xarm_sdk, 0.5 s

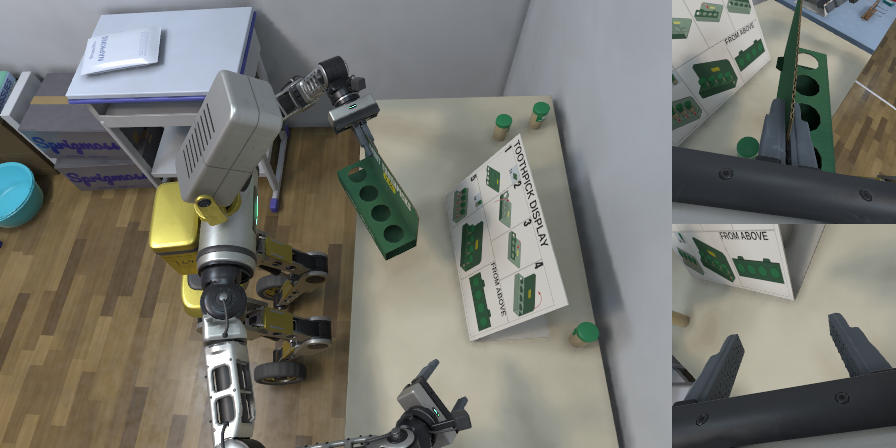R 486 -395 193, 51 58 -64, 52 -79 -31, 79. L 387 120 295, 34 -84 -42, -93 -37 0, 1. Base. Camera 366 -534 1172, -7 47 -88, 99 -6 -11
right.set_servo_cartesian([485.6, -395.0, 193.2, -154.1, -45.1, 14.4])
right.set_gripper_position(609)
left.set_servo_cartesian([387.4, 119.9, 295.0, -180.0, -65.1, -68.0])
left.set_gripper_position(11)
base.move(0.0, 0.0, 0.0)

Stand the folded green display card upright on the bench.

right.set_servo_cartesian([489.3, -470.1, 190.2, -179.6, -54.8, 25.6])
left.set_servo_cartesian([387.7, 120.1, 295.1, -180.0, -65.2, -68.0])
left.set_gripper_position(1)
